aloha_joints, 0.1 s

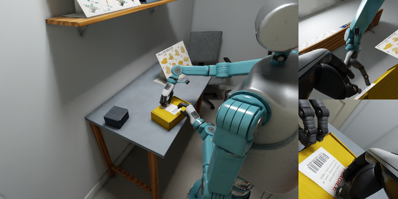R joints 67 12 -64 65 84 -68 -51, 520 6 88, 1 0 -100, -3 100 0, 23, tips 16 27 125, 21 65 125, 4 66 125. L joints -2 14 -55 108 -100 -47 96, 403 8 106, 88 -15 -45, -45 8 -89, 14, tips 15 -33 124, 21 -62 125, 4 -62 125. Torso joints 337. Base. Camera -21 625 734, 61 -53 -60, -68 -73 -5
[-0.029, 0.251, -0.960, 1.893, -1.738, -0.816, 1.679, 0.15, 0.015, -0.033, 0.124, 0.021, -0.062, 0.125, 0.004, -0.062, 0.125, 1.166, 0.215, -1.123, 1.143, 1.465, -1.192, -0.884, 0.24, 0.016, 0.027, 0.125, 0.021, 0.065, 0.125, 0.004, 0.066, 0.125, 0.337, 0.000, 0.000, 0.000]

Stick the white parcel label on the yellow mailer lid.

[-0.028, 0.250, -0.958, 1.894, -1.735, -0.814, 1.677, 0.15, 0.015, -0.032, 0.124, 0.021, -0.061, 0.125, 0.004, -0.062, 0.125, 1.150, 0.211, -1.124, 1.122, 1.467, -1.180, -0.909, 0.25, 0.015, 0.028, 0.125, 0.021, 0.066, 0.126, 0.004, 0.066, 0.125, 0.336, 0.000, 0.000, 0.000]
